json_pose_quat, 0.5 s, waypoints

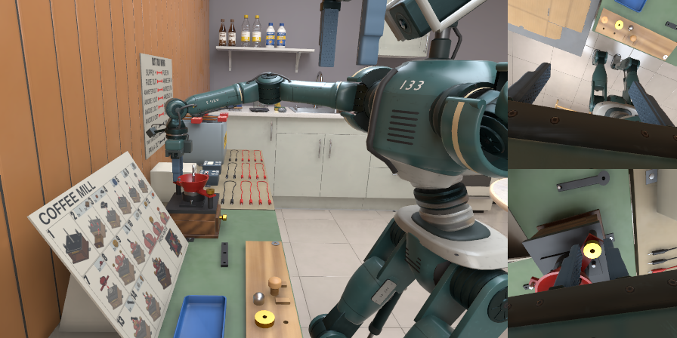R 591 -379 909, 0 0 -100, -17 -99 0, 31. L 350 261 1248, 0 0 -100, 0 -100 0, 110. Base. Camera 533 688 1224, -16 -95 -26, -99 16 3
{"right": {"position": [0.591, -0.379, 0.909], "rotation": [0.001, 0.997, -0.084, 0.000], "gripper": 0.031}, "left": {"position": [0.350, 0.261, 1.248], "rotation": [0.000, 1.000, 0.000, 0.000], "gripper": 0.110}, "base": [0.000, 0.000, 0.000]}

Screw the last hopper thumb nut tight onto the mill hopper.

{"right": {"rotation": [0.001, 0.902, 0.432, 0.001]}, "left": {"position": [0.349, 0.262, 1.249]}, "base": [-0.001, 0.000, 0.001]}
